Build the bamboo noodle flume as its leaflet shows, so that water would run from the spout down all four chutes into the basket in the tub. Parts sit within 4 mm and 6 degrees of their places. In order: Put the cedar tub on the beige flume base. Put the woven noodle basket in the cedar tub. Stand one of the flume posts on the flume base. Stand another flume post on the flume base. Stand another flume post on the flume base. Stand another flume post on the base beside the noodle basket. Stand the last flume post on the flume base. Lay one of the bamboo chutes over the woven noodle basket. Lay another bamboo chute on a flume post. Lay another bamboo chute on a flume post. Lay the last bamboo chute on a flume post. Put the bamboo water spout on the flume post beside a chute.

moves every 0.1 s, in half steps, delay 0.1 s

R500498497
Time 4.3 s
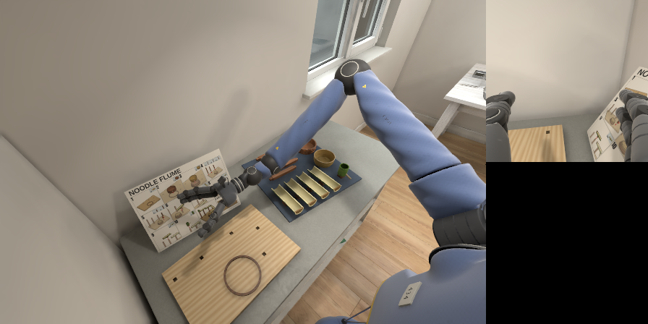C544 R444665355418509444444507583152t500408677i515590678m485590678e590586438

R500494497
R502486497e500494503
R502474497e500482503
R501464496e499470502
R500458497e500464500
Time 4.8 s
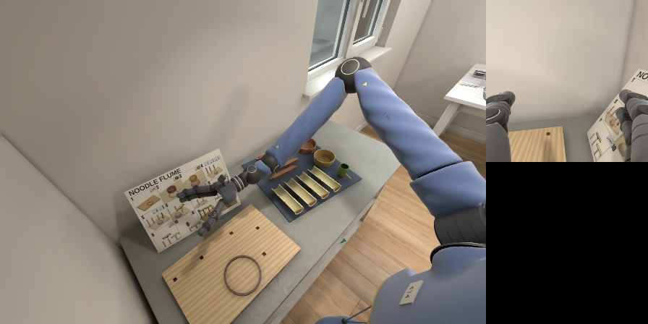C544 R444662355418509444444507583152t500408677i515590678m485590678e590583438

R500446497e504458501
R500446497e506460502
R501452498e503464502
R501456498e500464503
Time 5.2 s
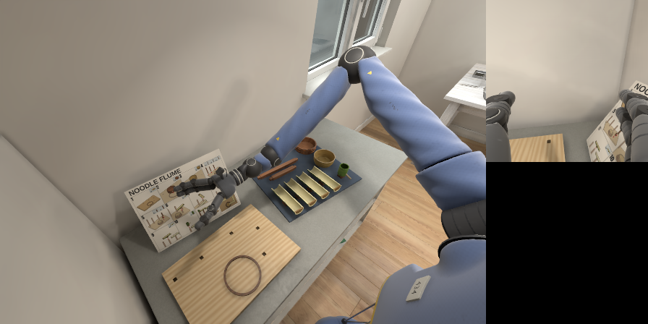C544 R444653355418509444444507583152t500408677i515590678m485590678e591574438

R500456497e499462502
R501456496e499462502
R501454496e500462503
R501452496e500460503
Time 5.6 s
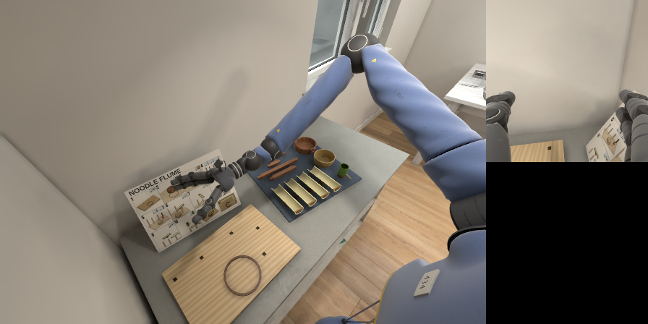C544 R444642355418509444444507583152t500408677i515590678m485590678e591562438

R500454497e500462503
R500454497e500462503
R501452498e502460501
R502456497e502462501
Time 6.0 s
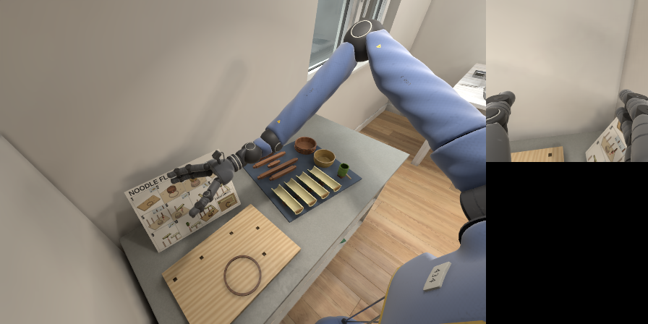C544 R444634355418509444444507583152t500408677i515590678m485590678e591555438

R501460496e500468503
R501458496e500466503
R500454497e500462503
R500452497e500460503
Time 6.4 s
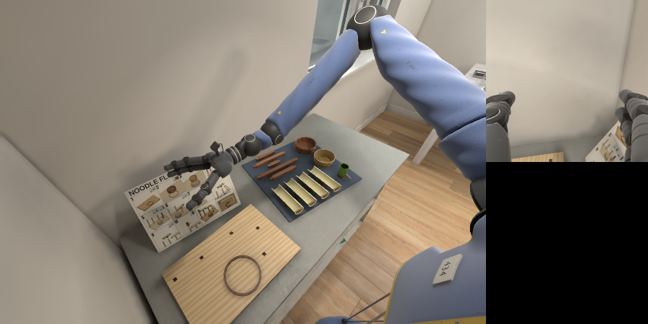C544 R444625355418509444444507583152t500408677i515590678m485590678e591546438

R501456496e499462502
R501464496e496468502
R501474496e496478502
R500486497e498490503
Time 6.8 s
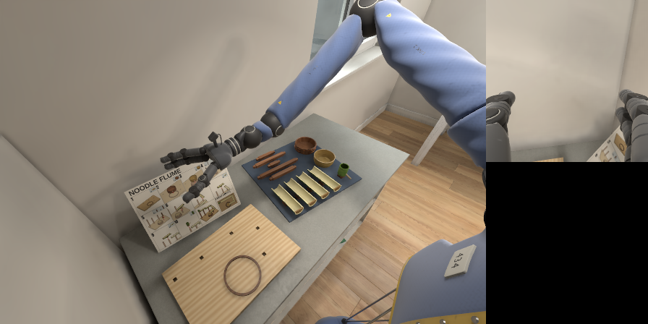C544 R444616355418509444444507583152t500408677i515590678m485590678e590536438

hold
hold
hold
hold
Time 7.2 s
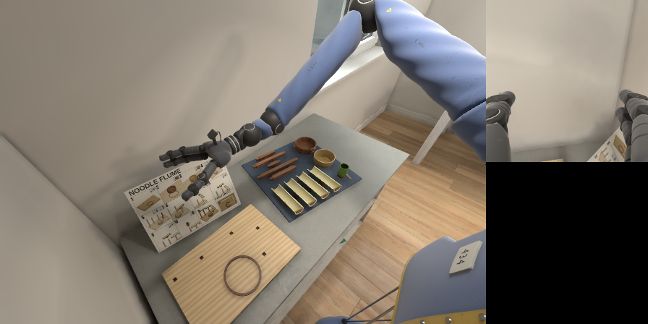C544 R444615355418509444444507583152t500408677i515590678m485590678e590536438

B500501498
B500507487
B500517470
B500525453
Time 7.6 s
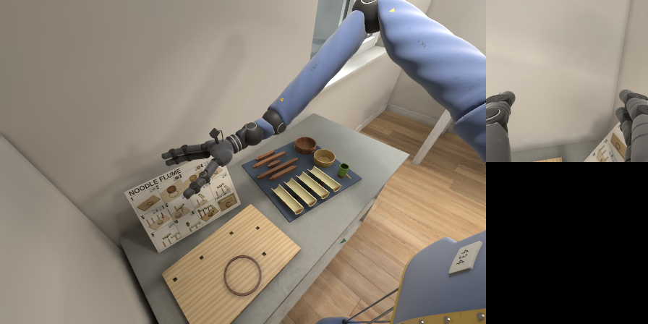C544 R446615359416509446446508584152t500408677i515590678m485590678e592536437

B500531443
B500533440
B500531443
B500525454
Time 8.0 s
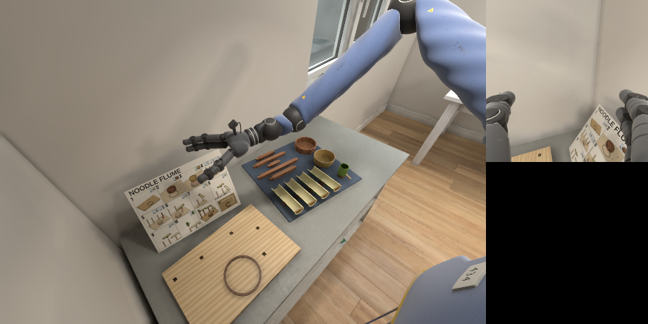C544 R457615373409509460461507592152t500408677i515590678m485590678e613535428

B499515471
hold
hold
hold
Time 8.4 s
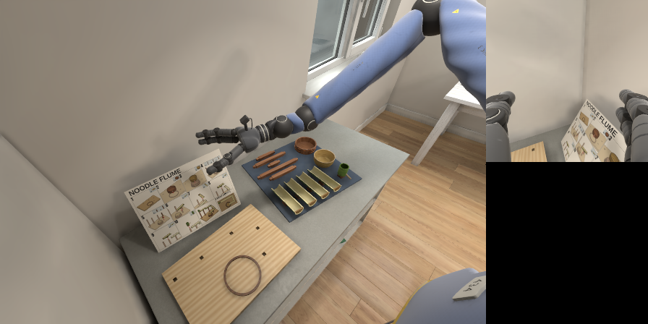C544 R463615380406509467467507594152t500408677i515590678m485590678e626536422

hold
hold
R510504506499504497500
R528514521495508496500e540526509
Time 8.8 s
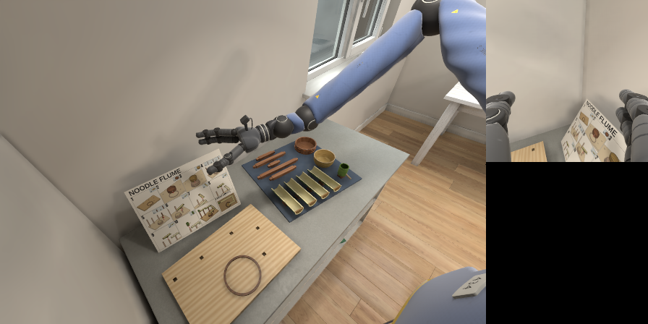C544 R463615380406509467468508594152t500408677i515590678m485590678e625536422

R549526540493514495500e570542514
R563534554490520494500e593556514
R575542567488526491500e608558509
R583550575486528491500e606548502
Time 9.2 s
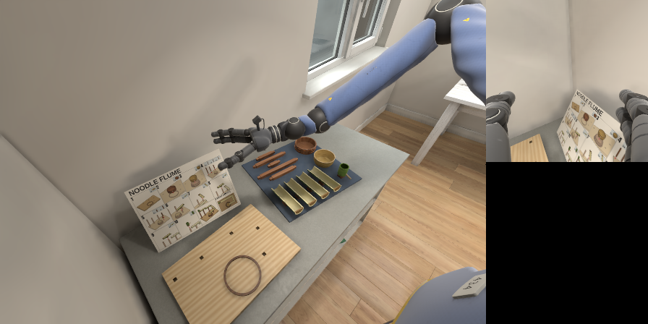C544 R474622390403511478480515597152t500408677i515590678m485590678e639543424

R588554577486528491500e594536495
R588554579488530491500e589532491
R588552579488532491500e590534488
R590554579488532491500e594538485
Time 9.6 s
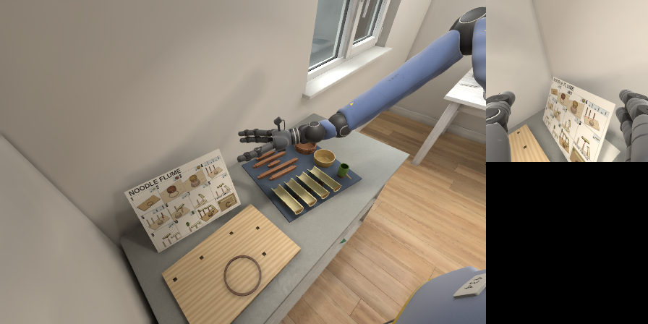C544 R493634408401516498502525597152t500408677i515590678m485590678e660551423

R591554582488532491500e595544481
R590554579488530491500e597548477
R586552578489530489500e606568470
R584550577490530488500e613584462
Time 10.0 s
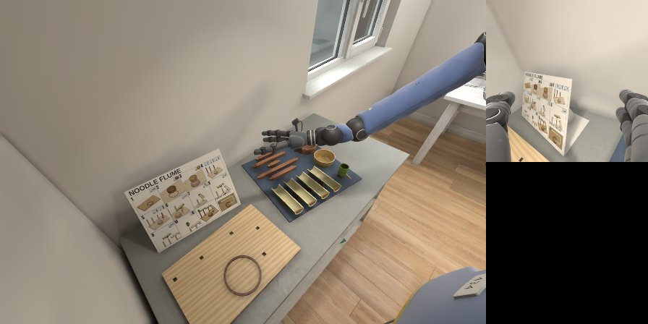C544 R512646426404523518525533591152t500408677i515590678m485590678e680560419

R587550576492530488500e606586457
R588550577492530486500e586560460
R586550578491530484500e559524469
R584548582491530484500
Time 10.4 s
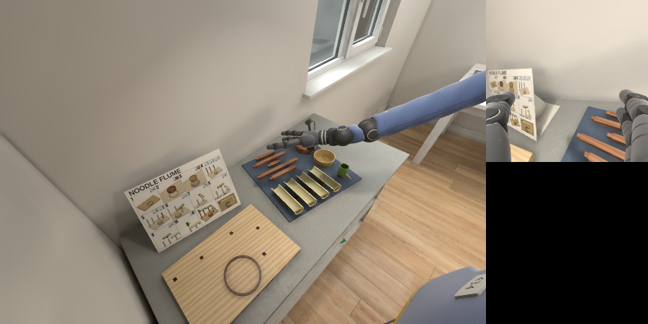C544 R534659446414535538550536579152t500408677i515590678m485590678e704576409

R583550579495530481500e541518477
R584550577495528479500
R585548580494528476500
R584548582495528474500
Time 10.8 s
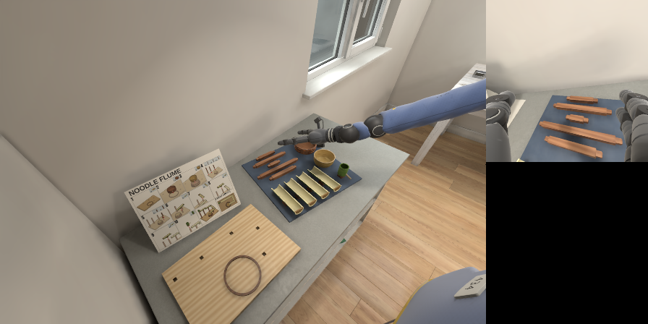C544 R550670461427546551567532567152t500408677i515590678m485590678e710579405

R584550582496528471500e495492502
R585552580497526469500e486490509
R581550580500524468500e473484515
R579552579500522468500
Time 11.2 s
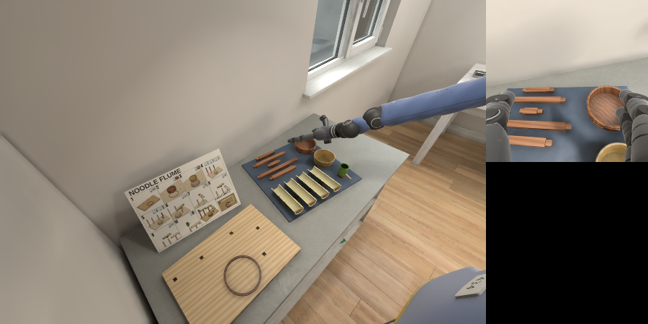C544 R569682479448560561583518553152t500408677i515590678m485590678e711577405

R563550571501520470500
R546554558501516475500
R522546543502510484500
R503536525
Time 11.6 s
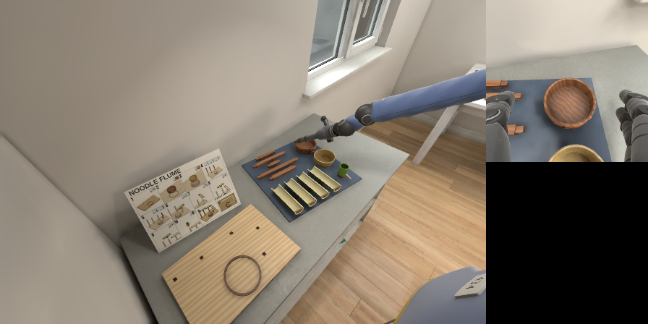C544 R582695494468568566591502542152t500408677i515590678m485590678e703576409

R495522509e483522511
R497506501e496518505
Re499508504
hold
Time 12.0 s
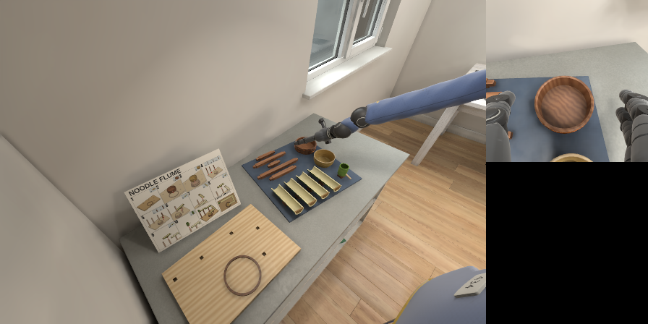C544 R582699497470568567591500541152t500408677i515590678m485590678e700579411

hold
hold
R499498497
hold
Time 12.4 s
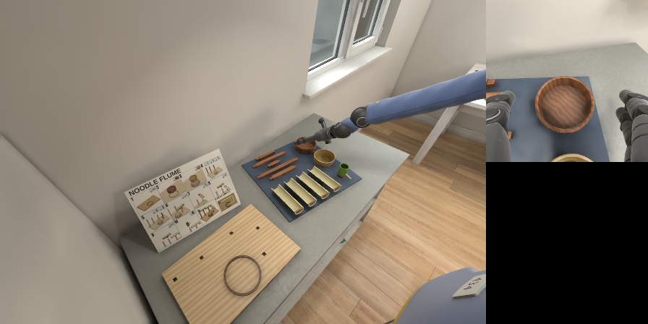C544 R582699497470568567591500541152t500408677i515590678m485590678e699579411

R500494494
hold
hold
R501496498
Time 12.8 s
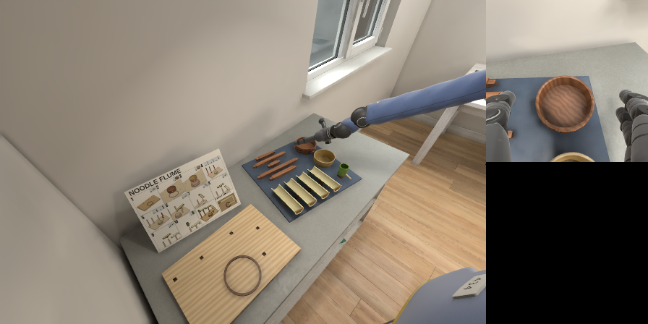C544 R582699496470568567591500541152t500408677i515590678m485590678e700579411

hold
R498502499t500505500i500495500m500495500
R494518504
R492534510t500504500i500496500m500496500
R489542513t500504500i500496500m500496500
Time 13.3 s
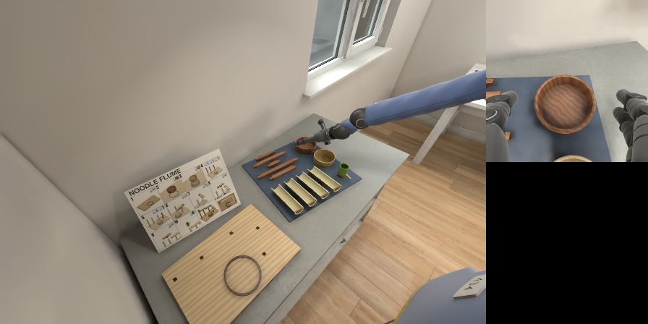C544 R582702498470568567591500541150t500413677i515585678m485585678e698580412

R490542515t500504500i500496500m500496500
R492538516i500496500m500496500
R493532512t500503500i500496500m500496500
R495526509t500503500i500496500m500496500
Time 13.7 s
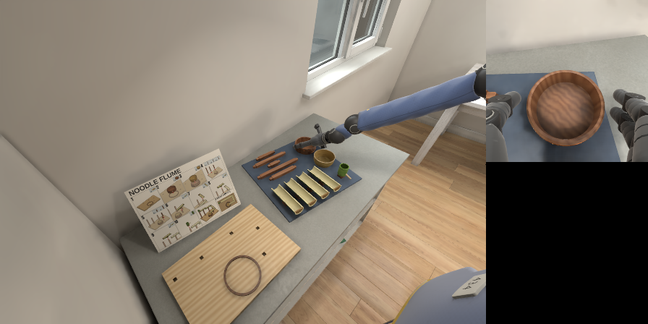C544 R579711501470568567591500541140t500417677i515580679m485580679e692583415

R496518505i500497499m500497499
R497506503t500503499i500497499m500497499
Rt500503500i500496500m500496500
Rt500503500i500495500m500495500
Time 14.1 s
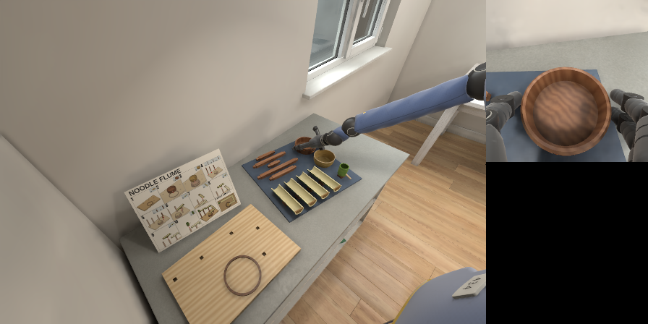C544 R579715503470568567591500541131t500421677i515575678m485575678e689585417

Rt500504500i500495500m500495500
Ri500495500m500495500
Rt500503500i500495500m500495500
Rt500503500i500499500m500495500
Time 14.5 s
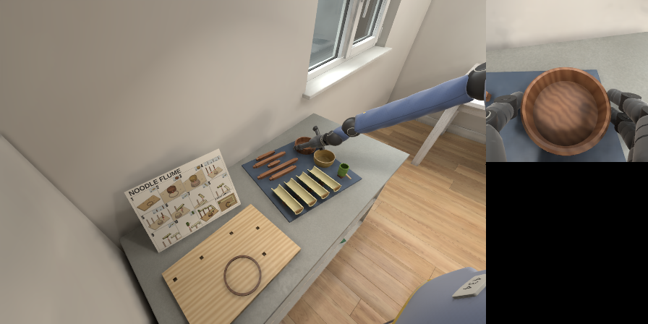C544 R579715503470568567591500541120t500426677i515570678m485568678e689585417

Rt500499500i500501500m500495500
Rt500504501i500496501m500497501
Rt500512502i500490501m500492501
Rt500519502i500486501m500487501
R499494497i500486501
R501482498t500518501i500485501m500485501
R501470498
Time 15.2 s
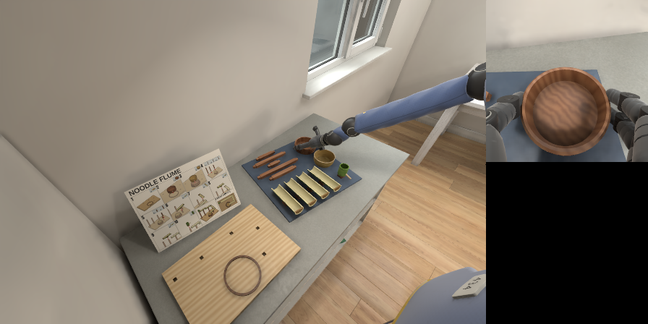C544 R579714503470568567591500541117t500428677i515568678m485567678e689585417

R499464497
R497468497
R499480497
hold
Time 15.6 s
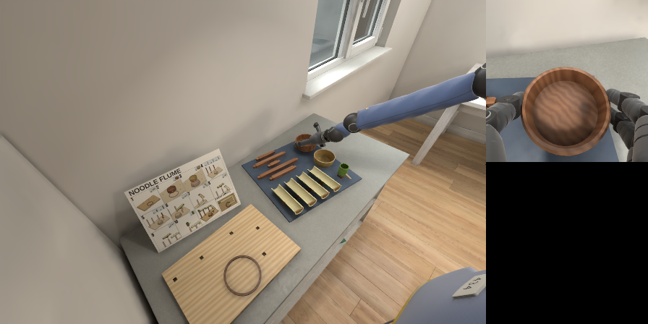C544 R579709503470568567591500541117t500428677i515568678m485567678e691583416

hold
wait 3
R501494496
hold
hold
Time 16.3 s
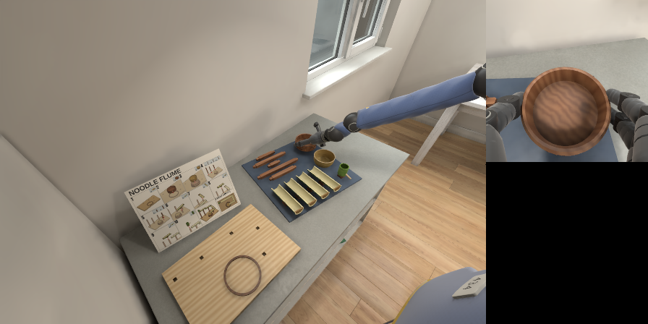C544 R579709503470568567591500541117t500428677i515568678m485567678e691583415

R495480492e495490502
R491464479499498497500e504484500
R476454452499494497500e510484497
R463458424497490497500e510488497
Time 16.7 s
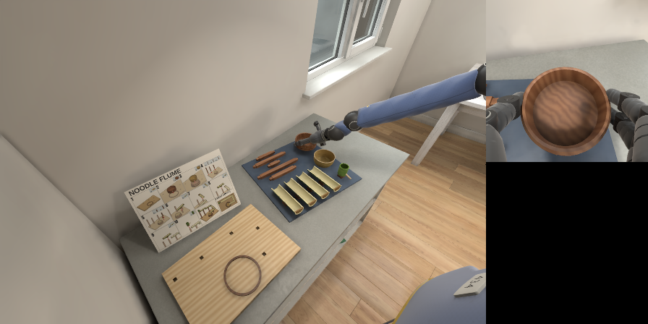C544 R578705501470568566591500542117t500428677i515568678m485567678e692581415

R452458402497486497500e507486498
R443458390495484496500
R440462383495484496500
R440464383497482497500
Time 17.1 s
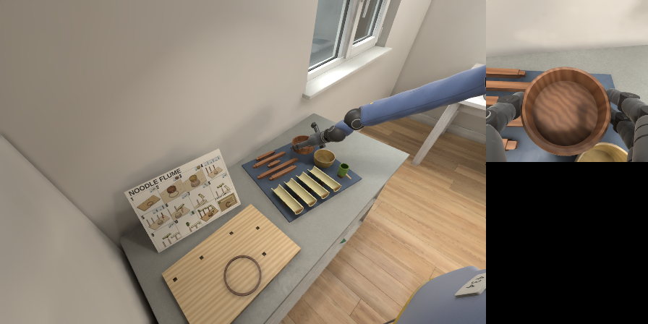C544 R569697482465570562587499550117t500428677i515568678m485567678e694578414

R439466380496482499500e484488507
R439468380496482499500e473482515
R437472379497482497500
R437476379497482497500
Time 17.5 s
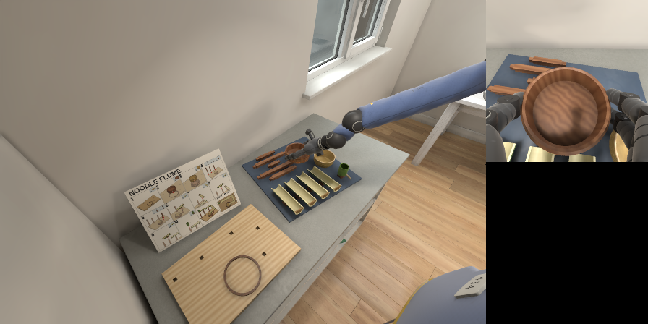C544 R556690457459572556580499560117t500428677i515568678m485567678e691575416

R438482378496482499500
R440484378496482499500e445490520
R440486378496482499500e436490522
R438486378498482499500e429496522
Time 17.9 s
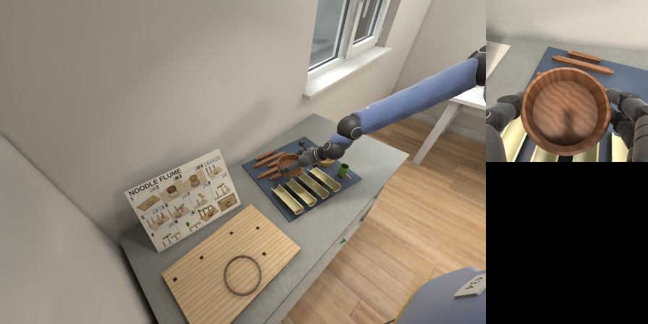C544 R543687432453574549571499570117t500428677i515568678m485567678e680573420

R438492376498480499500e424496520
R438492378499480502500e417496522
R437494379499482502500e406502522
R440498378500482500500e398506514
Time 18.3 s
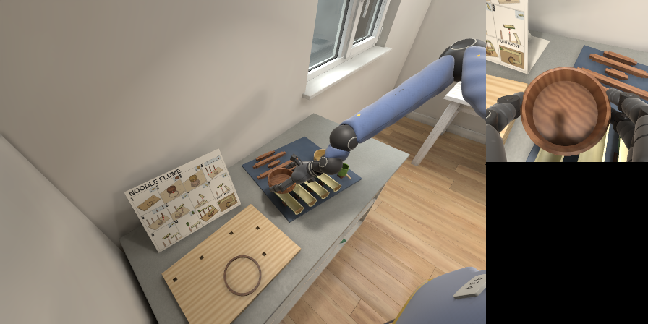C544 R530685407447574541561499579117t500428677i515568678m485567678e662571425

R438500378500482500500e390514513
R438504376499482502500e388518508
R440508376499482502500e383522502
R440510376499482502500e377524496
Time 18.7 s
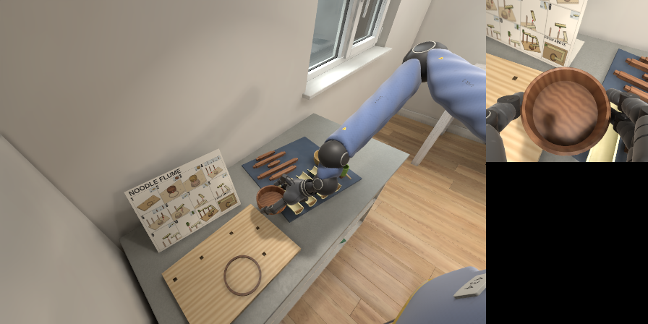C544 R516686381442574534550499586117t500428677i515568678m485567678e635573429

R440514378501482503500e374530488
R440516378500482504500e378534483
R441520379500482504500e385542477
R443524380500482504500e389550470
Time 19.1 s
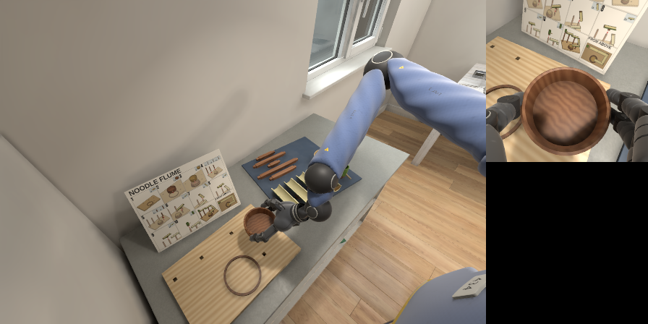C544 R503689356436572527539500592117t500428677i515568678m485567678e605578426

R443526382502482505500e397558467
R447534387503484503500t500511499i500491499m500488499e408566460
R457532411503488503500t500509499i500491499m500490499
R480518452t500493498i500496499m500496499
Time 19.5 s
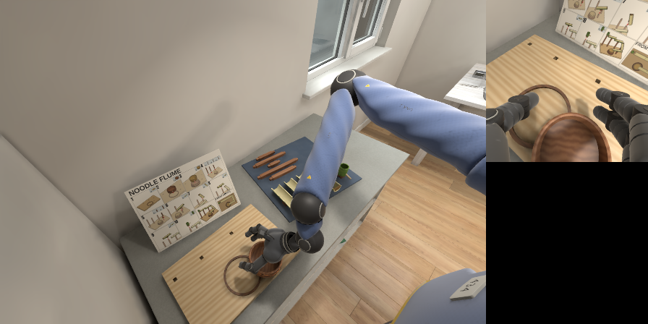C544 R491696332431570519527499596083t500446678i515552679m485552679e579589418

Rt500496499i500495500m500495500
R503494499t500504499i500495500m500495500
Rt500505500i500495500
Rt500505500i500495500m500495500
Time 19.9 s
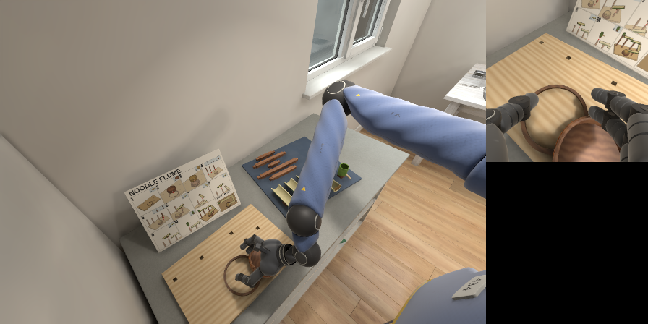C544 R489699326430569518524499597075t500446676i515545678m485544678e575594416

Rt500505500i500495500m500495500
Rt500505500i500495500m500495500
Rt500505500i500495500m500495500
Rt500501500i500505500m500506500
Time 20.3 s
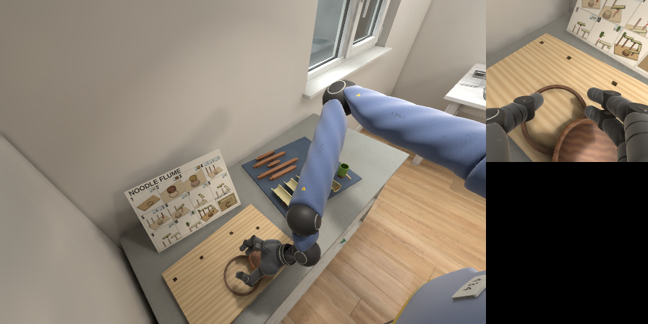C544 R488699326430569518524499597063t500453676i515539678m485538678e575594416

R500482496t500491500i500515500m500516500
R500464496t500482500i500523500m500524500
R500456496t500476500i500526500m500526500
R500460496t500474500i500527499m500527499
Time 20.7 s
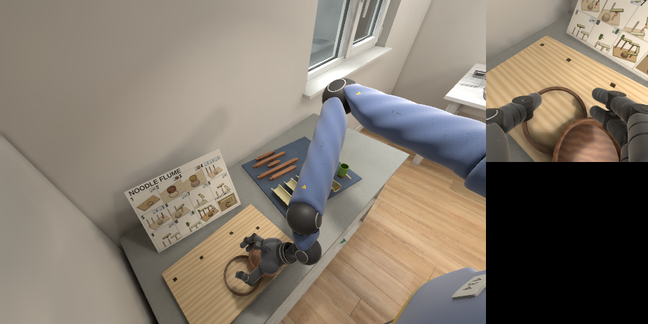C544 R488695326430569518524499597083t500446677i515552679m485552679e574591416

R499472497t500474500i500521500m500521500
Rt500481500i500522499m500522499
Rt500490501
Rt500495500
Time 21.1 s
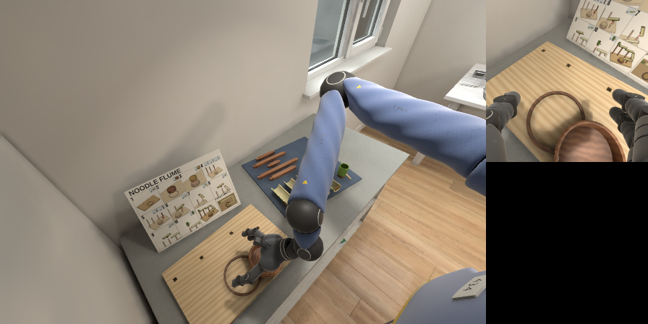C544 R488690326430569518524499597147t500414677i515583679m485583678e571586415

Rt500497499
R500496496t500498499
R506496496
R518494498501496498500
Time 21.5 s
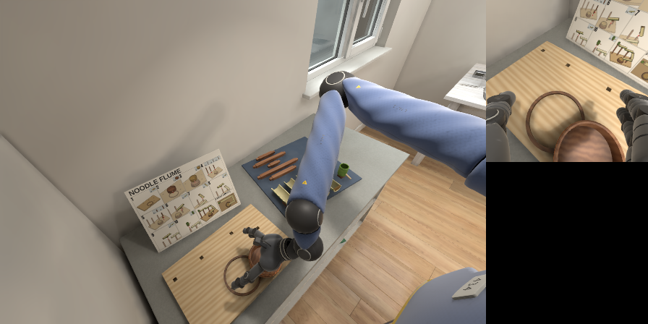C544 R488690326430569518524499597152t500409677i515591678m485591678e571586415

R536492505501492498500
R560490512501488496500
R577488517500486494500
R591486520497486486500e635480543
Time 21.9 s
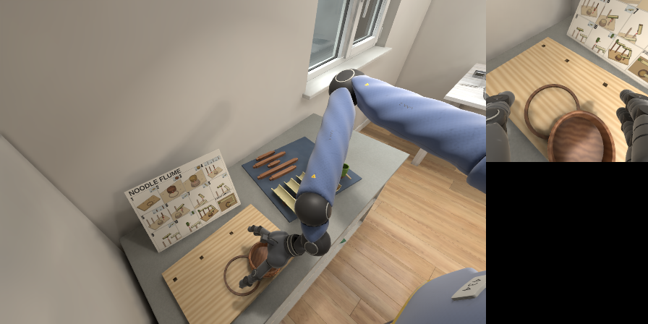C544 R496689328431571515519498598152t500408676i515591678m485591678e583586420

R587494518496488483500e618472532
R559514514495492485500
R528532511495496490500
R504534506
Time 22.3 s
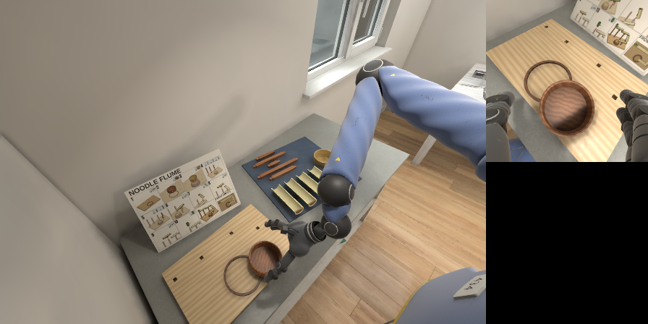C544 R514690332437578507511499599152t500408676i515591678m485591678e608585427

R493526502499500497500
hold
R497500497
hold
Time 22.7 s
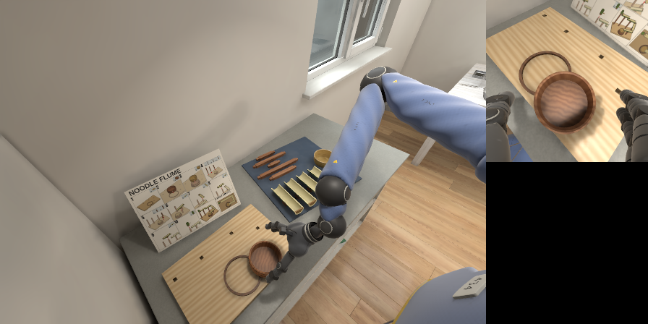C544 R513695333439579506511500599152t500408676i515591678m485591678e609589427

R501498496
R500504496t500505500i500494500m500494500
R496518494500498500500
R490530494t500505500i500495500m500495500
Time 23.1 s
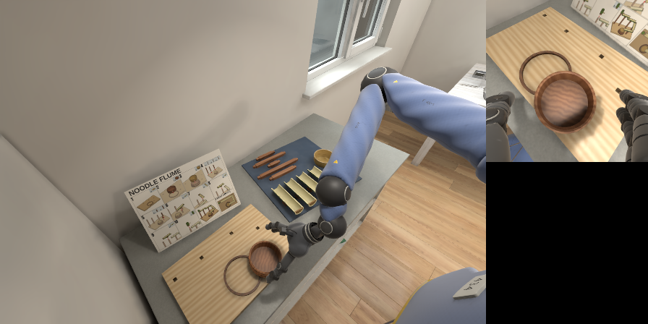C544 R513696333439579506511500599152t500409677i515589678m485589678e610590427

R489538496t500504500i500495500m500495500e522546498
R486538497t500504500i500495500m500495500
R486534497t500503500i500495500m500495500
R487528499t500503500i500495500m500495500
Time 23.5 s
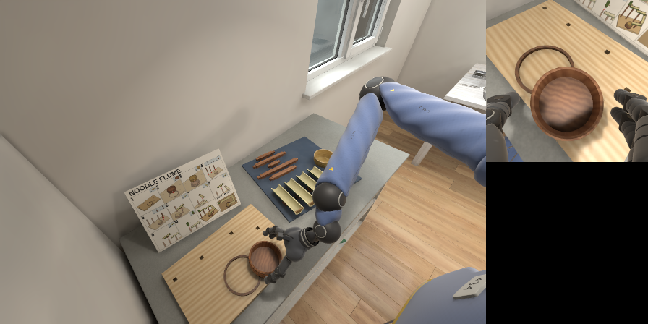C544 R511703333439579506510500600142t500416677i515581678m485581678e611598426

R490522498t500503500i500495500m500495500
R493516497t500503500i500495500m500495500
R497508497t500503500i500495500m500495500
Rt500504500i500495500m500495500
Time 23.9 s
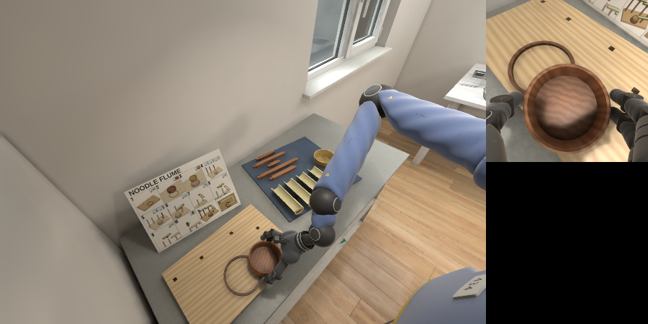C544 R509709333439579506510500600132t500420677i515574678m485574678e612604425

Rt500504500i500495500m500495500
Rt500504500i500500501m500495500
Rt500504500i500501500m500495500
Rt500504500m500495500
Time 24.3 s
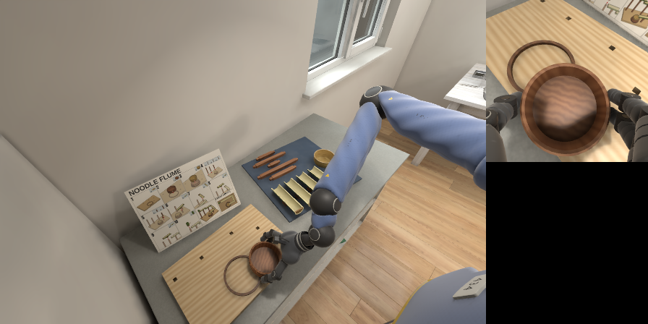C544 R509709333439579506510500600121t500425677i515570678m485569678e613605425

Rt500501500m500498500
Rt500507501i500495501m500493501
Rt500514501i500489501m500488501
Rt500517501i500487501m500486501
Ri500490501m500485501
R499492497t500517501i500488501m500482501
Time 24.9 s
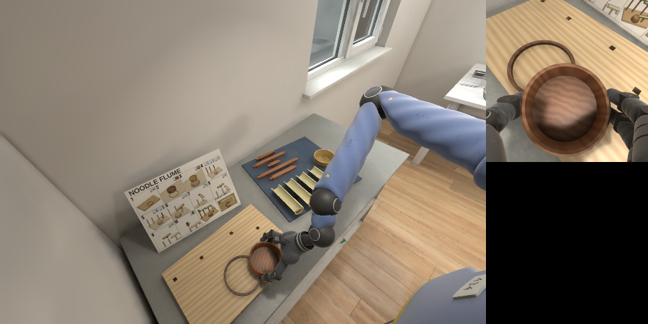C544 R509709333439579506510500600116t500429677i515568679m485567678e613605425

R499480497
R500470496
R500468496
R499474497
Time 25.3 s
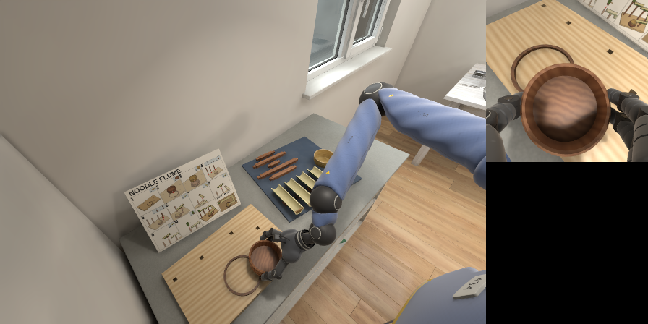C544 R509705333438579506510500600116t500429677i515568679m485567678e612602425

R500484500
Re503486503
hold
R500498496
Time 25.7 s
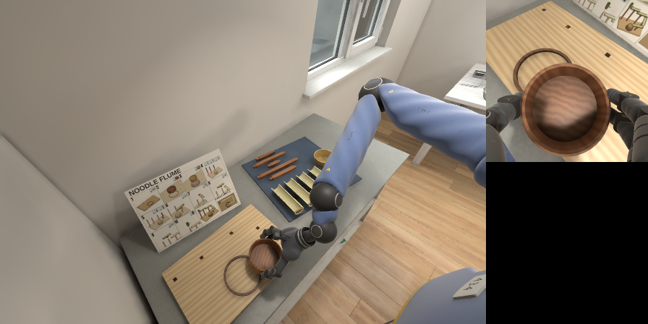C544 R509703333438579506510500600116t500429677i515568679m485567678e610598426

R498492495
R496476494500498500500
R485468490500496500500
R460472476502490501500
